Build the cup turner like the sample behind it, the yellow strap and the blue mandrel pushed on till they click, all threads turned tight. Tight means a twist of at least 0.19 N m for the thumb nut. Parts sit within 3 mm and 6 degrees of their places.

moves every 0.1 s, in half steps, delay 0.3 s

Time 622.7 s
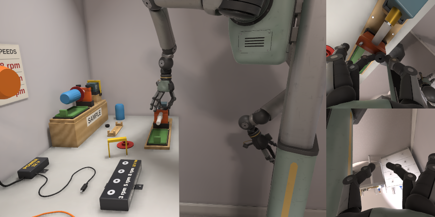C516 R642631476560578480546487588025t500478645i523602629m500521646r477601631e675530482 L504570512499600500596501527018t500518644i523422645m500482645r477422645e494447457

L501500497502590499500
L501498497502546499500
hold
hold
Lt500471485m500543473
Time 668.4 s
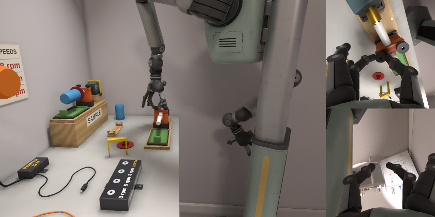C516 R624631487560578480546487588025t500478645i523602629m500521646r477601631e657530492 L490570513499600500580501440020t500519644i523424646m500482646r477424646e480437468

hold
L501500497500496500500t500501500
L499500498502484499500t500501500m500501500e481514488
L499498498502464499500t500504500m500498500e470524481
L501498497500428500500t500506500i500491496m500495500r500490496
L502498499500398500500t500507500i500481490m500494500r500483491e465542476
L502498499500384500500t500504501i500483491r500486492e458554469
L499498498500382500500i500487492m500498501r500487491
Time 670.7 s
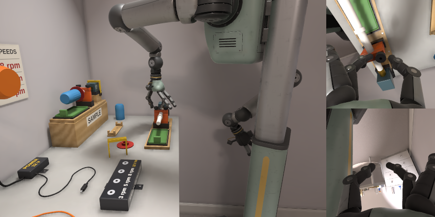C516 R624631487560578480546487588025t500478645i523602629m500521646r477601631e657530492 L491570513499600500404499529036t500528645i523399630m500474647r477398629e462470452

L502498499500382500500e501494502
L500496500500382500500e500494500
L501500497500382500500e500498500
L501500497500382500500e500502500
L501498497500392500500e500496500
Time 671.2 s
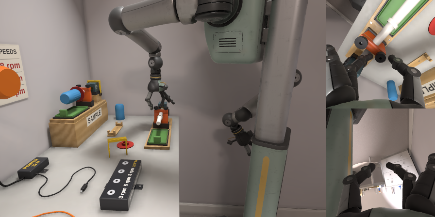C516 R624631487560578480546487588025t500478645i523602629m500521646r477601631e657530492 L490570513499600500431500428036t500528645i523399630m500474647r477398629e463469452

L501498497500434500500
hold
hold
Lt500499500m500501500
Lt500496500m500505500
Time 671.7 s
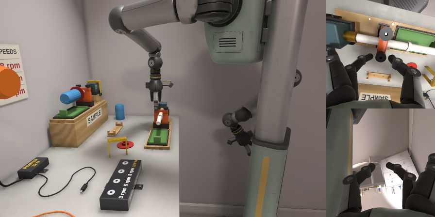C516 R624631487560578480546487588025t500478645i523602629m500521646r477601631e657530492 L490570513499600500508500400036t500528645i523399630m500474647r477398629e463469452

Lt500495500m500506500
L502498499t500495500m500506500
Lt500495500m500506500
Lt500495500m500506500
L502498499503502501500t500499500m500502500
L502498499503514501500t500485494i500501500m500524489r500503502
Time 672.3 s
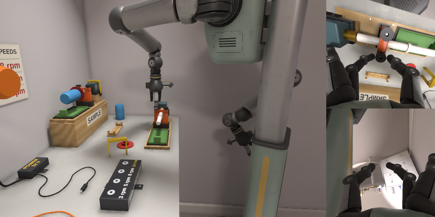C516 R624631487560578480546487588025t500478645i523602629m500521646r477601631e657530492 L490570513499600500507500400025t500523645i523399630m500481647r477398629e463469452

L501498497500534500500t500470485i500503503m500543472r500505504
L501498497498568501500t500461475i500506505m500552456r500506505e504476507
L502498499500600500500i500506505m500551458r500506505
L503498498500616500500t500462476i500506505r500506505e509466511
L501496497500618500500t500463477i500506504m500552458r500507505
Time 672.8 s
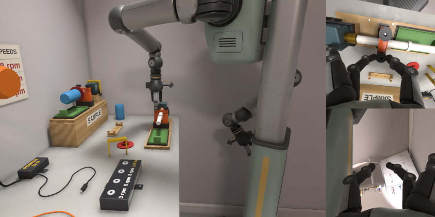C516 R624631487560578480546487588025t500478645i523602629m500521646r477601631e657530492 L490570513499600501489500401019t500520645i523402633m500484646r477401632e463467453

L500498496500618500500r500507504e511464515
L500498496500618500500i500503502r500507504
L501498497500618500500i500505503r500507504
L501498497501618502500i500505503r500506503e518462519
L502498496501620502500r500506503
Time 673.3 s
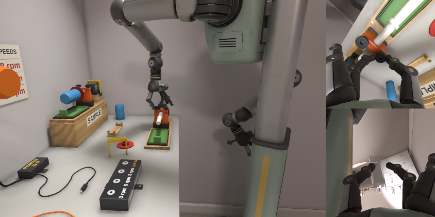C516 R624631487560578480546487588025t500478645i523602629m500521646r477601631e657530492 L491570513500600501407500462018t500519644i523410639m500484646r477411639e465458456

L502498496500618500500i500503502r500505503
L501498497500618500500
L500498496500618500500r500504502e524464521
L500498496500620500500i500500499
L501498497501616502500
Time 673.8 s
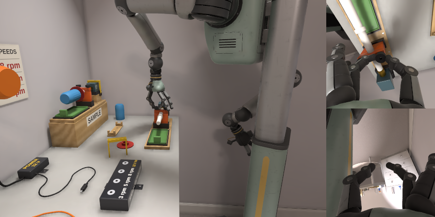C516 R624631487560578480546487588025t500478645i523602629m500521646r477601631e657530492 L491570513500600500424499565018t500519644i523415643m500484646r477419643e469449460

L501498497501616502500i500500499
L502498499500614500500i500504502e512486509
L502498499501614497500i500506503e500500500
L499498498502612499500e495504496
L499498498502612499500e500500500
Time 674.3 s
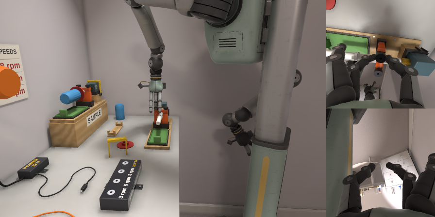C516 R624631487560578480546487588025t500478645i523602629m500521646r477601631e657530492 L490570513499600500523500597018t500519644i523417642m500484646r477422645e475441465

L501498497500614500500e501498502
L501498497500614500500e501500502
L502498499502614499500e504496502
L502498499502612499500
L502498499500614500500
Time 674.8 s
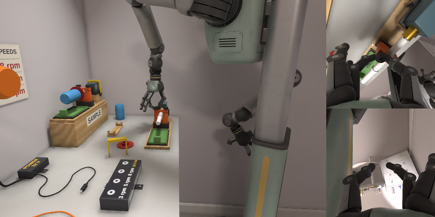C516 R624631487560577480546487588025t500478645i523602629m500521646r477601631e657530492 L490570513499600500596501528018t500519644i523422645m500484646r477422645e475441465

L501498497500586500500
L502498496499540498500
hold
hold
Lt500473486m500541474
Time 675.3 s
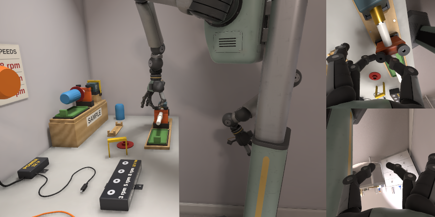C516 R624631487560578480546487588025t500478645i523602629m500521646r477601631e657530492 L490570514499600501581501441018t500519644i523422645m500484646r477422645e480437469

Lt500491497m500514495e489508493
Lt500501500m500500501
L501498497500498500500e485512490
L501498497500486500500t500501500m500501500e485512490
L501500497500466500500m500501499
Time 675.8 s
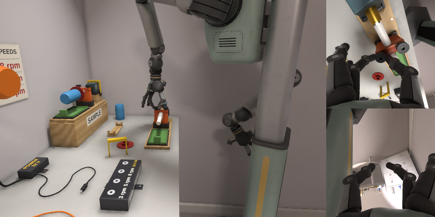C516 R624631487560578480546487588025t500478645i523602629m500521646r477601631e657530492 L490570513499600500580501441021t500520644i523422645m500482647r477422645e479438468

L501500497500432500500t500503500m500498499
L501500497500400500500t500506500i500491495m500494499r500491495
L499498498500384500500t500507500i500485491m500493499r500486492e457552467
L499498498501380502500t500504501i500483490m500495500r500482490
L498498497501382502500i500484490m500498501r500485491
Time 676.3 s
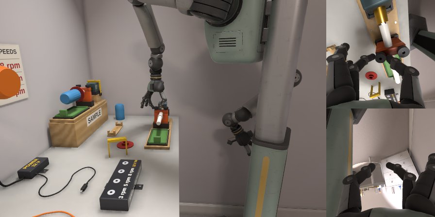C516 R624631487560578480546487588025t500478645i523602629m500521646r477601631e656530492 L491570513499600500599501484027t500524644i523421645m500479646r477421644e474443464

L502498499500382500500i500489492r500490493
L503498498500382500500r500494495
L503498498500382500500i500496497m500501500
L500498500501380502500
L500500500501382502500
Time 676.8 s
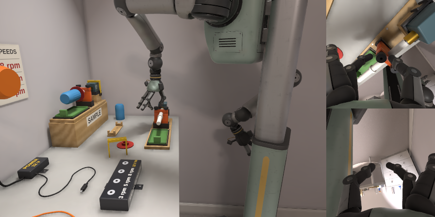C516 R624631487560578480546487588025t500478645i523602629m500521646r477601631e657530492 L490570513499600500558500581036t500528645i523400631m500474647r477400632e466455458

L501498497500380500500r500499499e491532489
L502498496500380500500i500499499e494526490
L502498499500380500500e497520495
L502500499500380500500
L502498499500382500500
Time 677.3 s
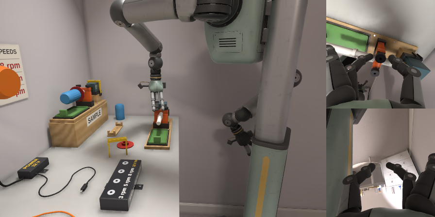C516 R624631487560577480546487588025t500478645i523602629m500521646r477601631e657530492 L490570513499600500462499593036t500528645i523399630m500474647r477398630e463464454

L500498500500382500500
L500498500500382500500i500498498e500506500
L501500497500382500500
L502498499501380502500e500504500
L502500499500380500500e502492503
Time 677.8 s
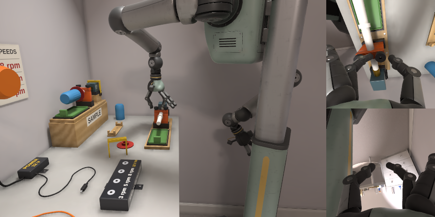C516 R624631487560578480546487588025t500478645i523602629m500521646r477601631e657530492 L491570513500600500400500507036t500528645i523399630m500474647r477399630e463470452

L501498497500382500500e501494502
L501498497500380500500e501498502
L501500497502380499500e499504498
L500498500502390499500e499496498
L501498497500432500500e500492500
